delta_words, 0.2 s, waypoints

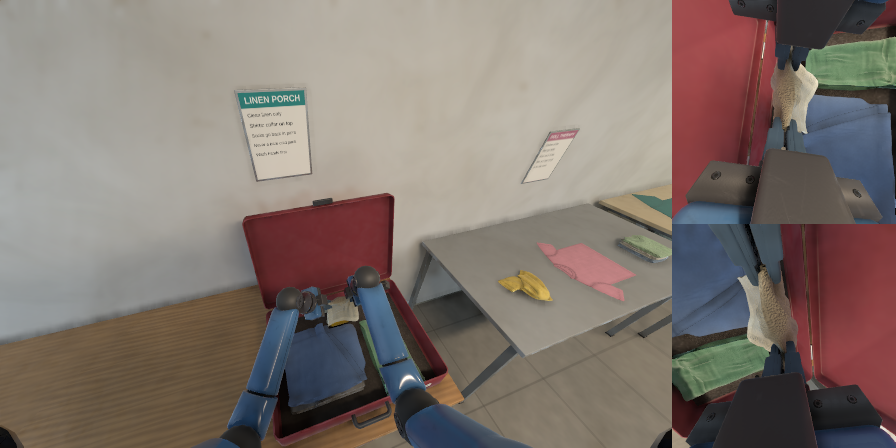R 63 739 498, -11 93 35, -29 -37 88, 8. L -35 742 466, 44 79 43, 22 37 -90, 8. Base. Head 0 38. Camera 996, 0 62 79, 100 0 0

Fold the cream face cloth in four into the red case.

R left 1 near 1 tipaway 0 close 3 L left 1 up 1 near 1 tipaway 0 close 3 B536414498 E499500
